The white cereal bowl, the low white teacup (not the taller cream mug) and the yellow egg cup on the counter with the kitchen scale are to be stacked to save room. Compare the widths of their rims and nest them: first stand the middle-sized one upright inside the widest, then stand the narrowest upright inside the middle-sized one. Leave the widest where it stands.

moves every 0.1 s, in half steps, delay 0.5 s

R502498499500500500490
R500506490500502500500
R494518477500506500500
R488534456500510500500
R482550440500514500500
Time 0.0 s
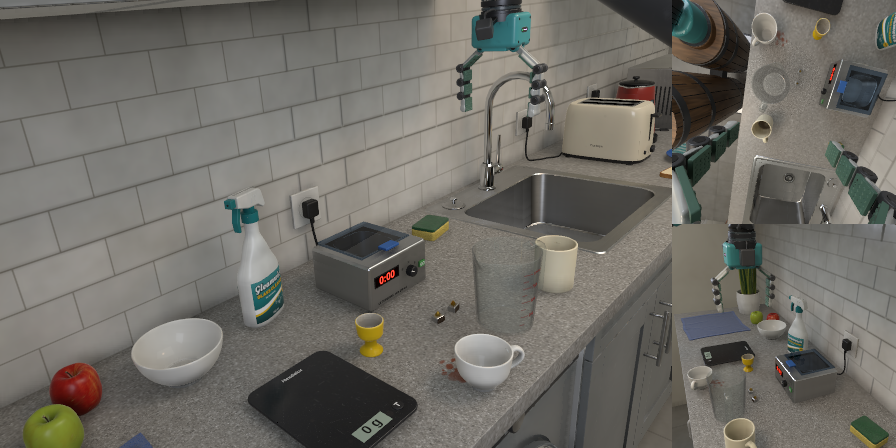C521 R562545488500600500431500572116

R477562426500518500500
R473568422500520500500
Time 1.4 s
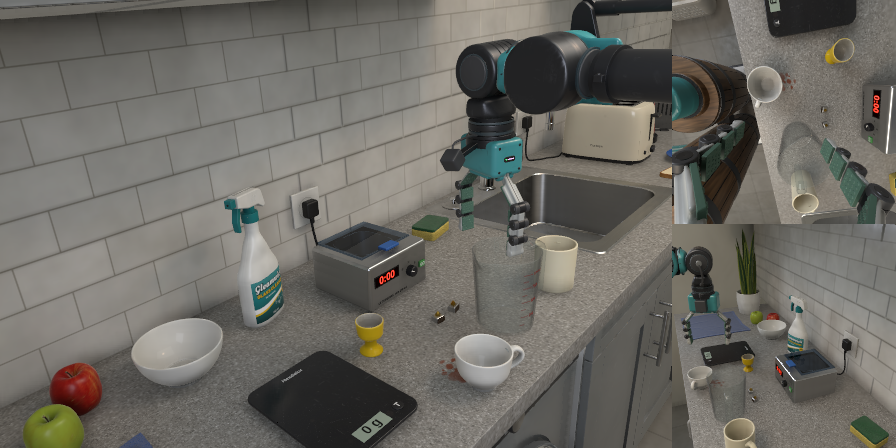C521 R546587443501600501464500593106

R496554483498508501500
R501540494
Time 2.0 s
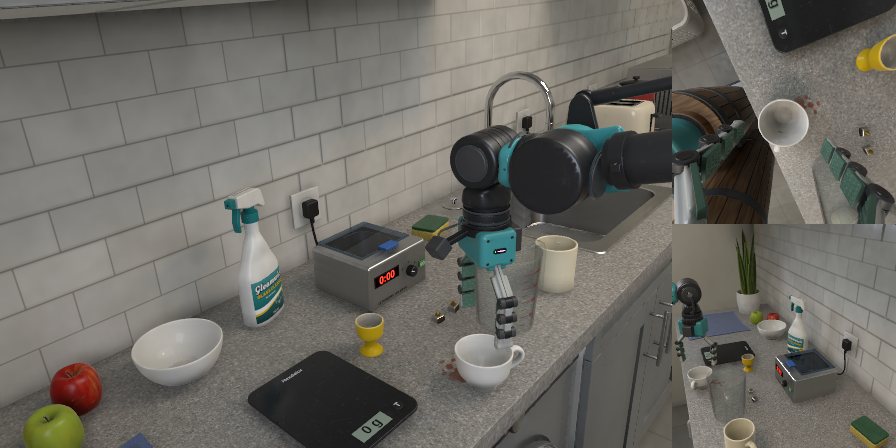C521 R541612426500600500482500598106

R503498500
hold
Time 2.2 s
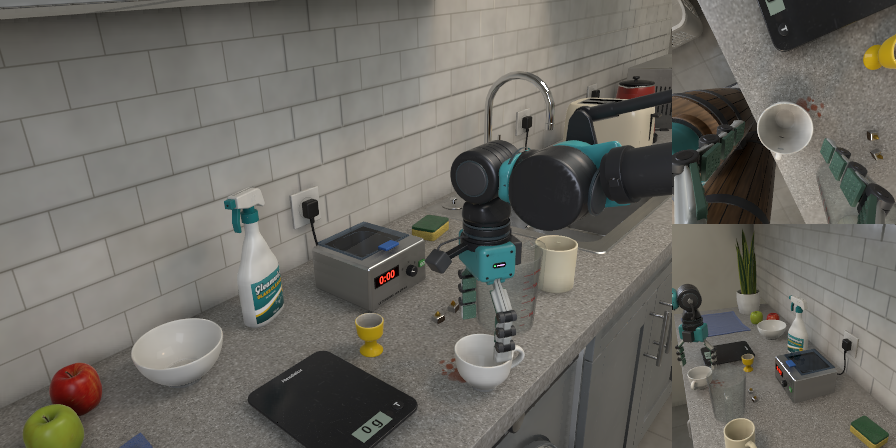C521 R541616426500600500483500598106

hold
R504496499
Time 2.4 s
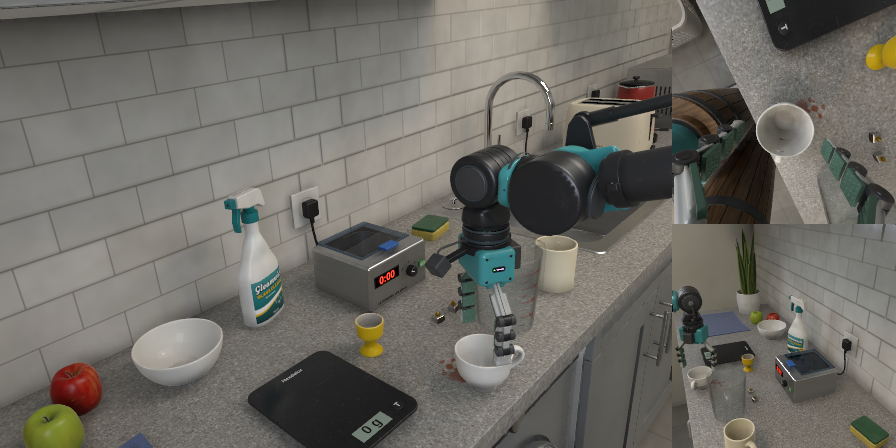C521 R541617426500600500483500598106

hold
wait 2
R503508500
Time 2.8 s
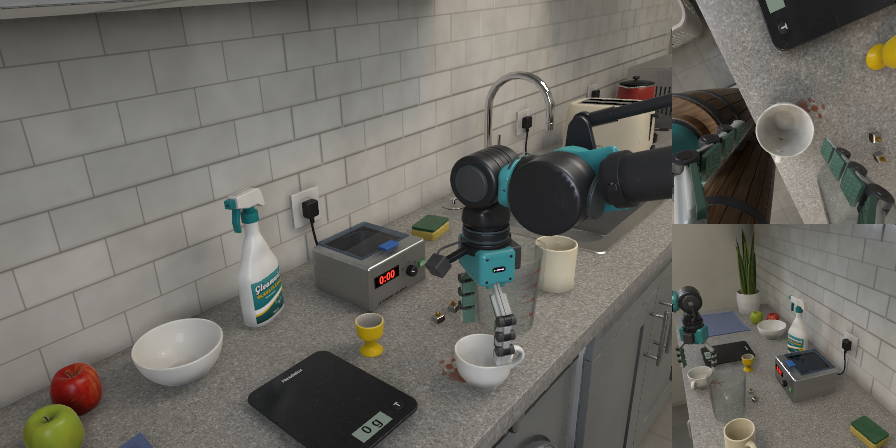C521 R541617426500600500483500598106

R504518502
R504522502
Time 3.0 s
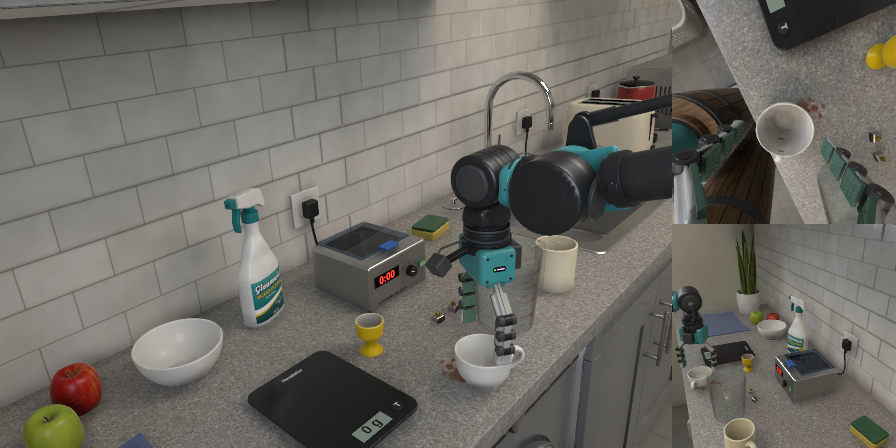C521 R541617426500600500483500598106

R503522500
R503518500
R502512499
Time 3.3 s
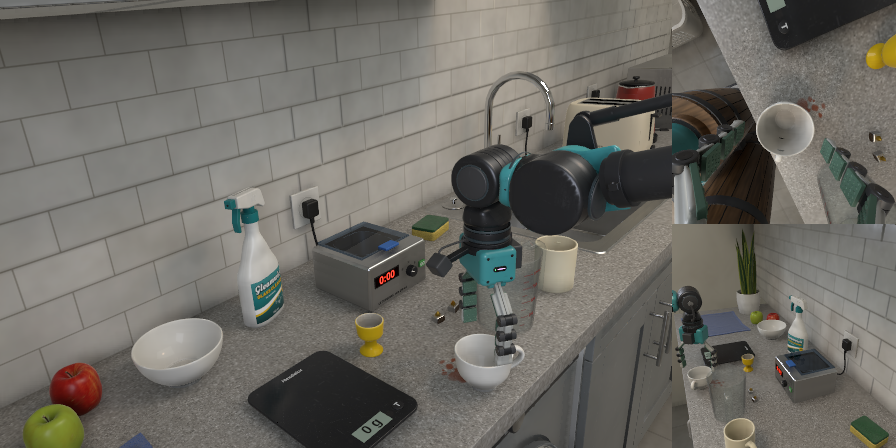C521 R541617426500600500483500598106

R502504499
hold
